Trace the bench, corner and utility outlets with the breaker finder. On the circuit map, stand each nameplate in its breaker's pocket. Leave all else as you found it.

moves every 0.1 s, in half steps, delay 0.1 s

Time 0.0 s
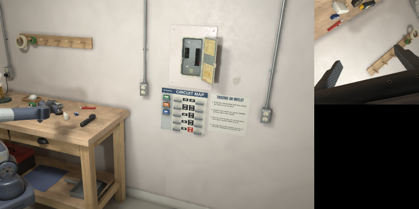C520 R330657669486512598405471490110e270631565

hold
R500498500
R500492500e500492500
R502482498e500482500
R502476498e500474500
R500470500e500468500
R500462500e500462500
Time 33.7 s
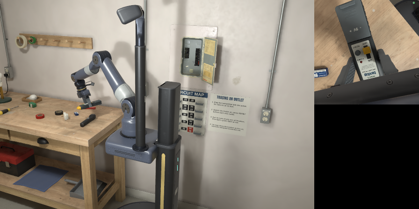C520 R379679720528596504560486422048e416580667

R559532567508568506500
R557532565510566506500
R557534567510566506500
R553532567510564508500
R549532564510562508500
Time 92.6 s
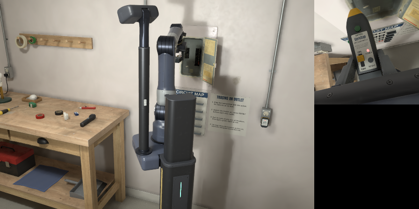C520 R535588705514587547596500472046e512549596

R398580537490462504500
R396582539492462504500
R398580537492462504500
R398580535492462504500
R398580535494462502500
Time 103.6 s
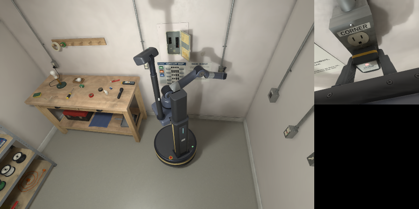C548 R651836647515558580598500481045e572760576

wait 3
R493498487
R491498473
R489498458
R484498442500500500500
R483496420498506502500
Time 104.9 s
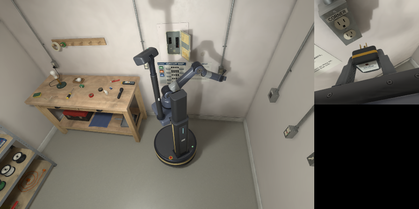C548 R650832627539562568586500450045e566744569

R503464454492568497500
R499464454495564493500
R496470463497550494500
R493482473496532496500
R494488481498522496500
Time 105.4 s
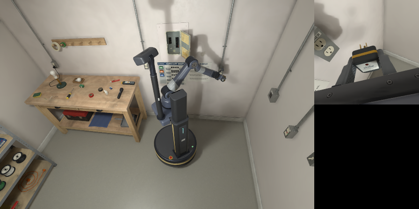C548 R651824616570563534548494413045e553730573

R498484486501520494500
R496484485501518494500
R496486483501518494500
R493480473501528490500
R485466458502546484500
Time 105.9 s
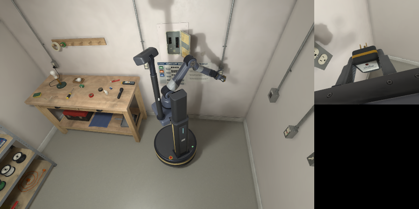C548 R650821611578559520530492405045e549727574

R476454445502560478500
R473452441505562474500
R468452442507560473500
R466456446507554473500
R472466459504542478500
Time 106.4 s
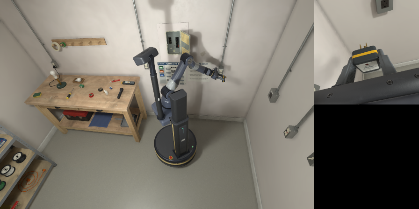C548 R644809597589540478477497403045e543724579

R486482480
R494496495500506498500
R498500500
hold
hold
hold
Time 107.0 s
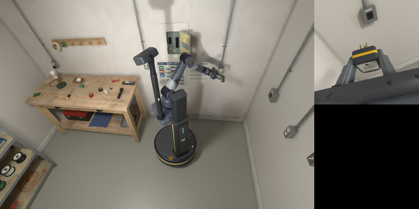C548 R641805593587535466464500407045e541724581

R500500498
hold
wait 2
R487500505498480496500
R477502507497462494500
R467504506496454496500
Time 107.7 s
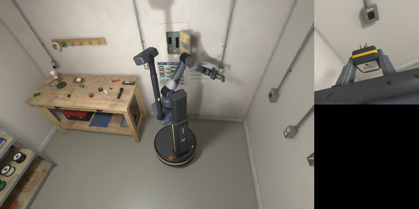C548 R641806594590533471469500405045e541723580

R465506510496454500500
R461508510496456502500
R459508509496458504500
R457508509495460506500
R454510511495460507500
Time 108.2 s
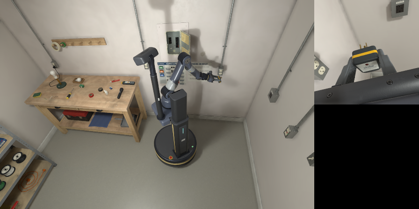C548 R631808596594533508510497401045e536717571

R453510509495462511500
R449510508492464515500
R439514505486466521500
R432518500479470528500
R428520492472482533500
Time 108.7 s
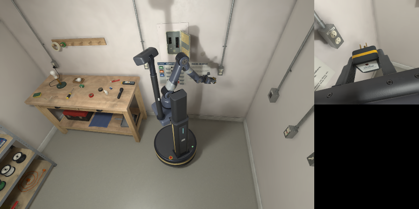C548 R617812598581547536544494410045e530711562

R431520486470492533500
R457510491480498520500
R486502496
hold
hold
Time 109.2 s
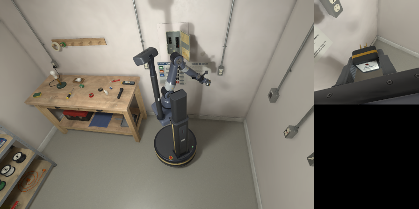C548 R603815595565569531553488416045e519707559

hold
hold
B499499498
B494496493
B487491485
B480486476
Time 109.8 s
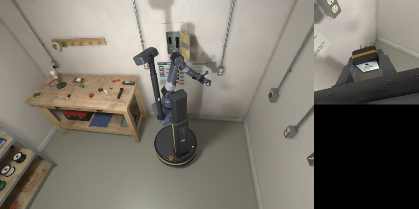C548 R606815593566569530551487415045e520707558

B474482468
B468479462
B463476456
B457472449
B453470443
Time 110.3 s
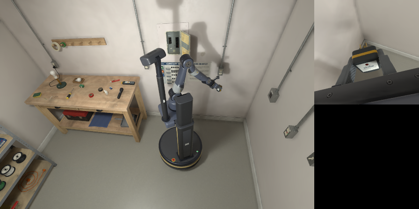C548 R630815565570569520539488409045e538707545

B449468439
B445466435
B443464432
B441463430
B440462428
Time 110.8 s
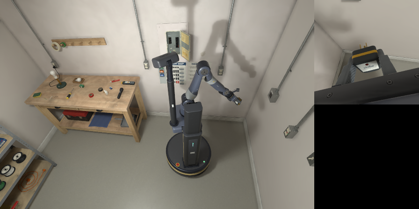C548 R662815512572569503516488402045e567707515

B441463429
B441464430
B443465433
B444465434
B449468440
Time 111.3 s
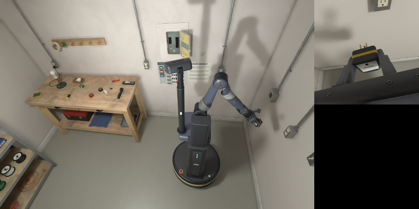C548 R680815447571569484489488401045e590707475

B452469442
B458472449
B463476455
B468479461
B474483468
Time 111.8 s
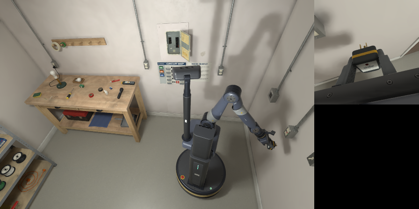C548 R682816396566569470470488405045e600707440

B481487477
B487491484
B494495492
hold
hold
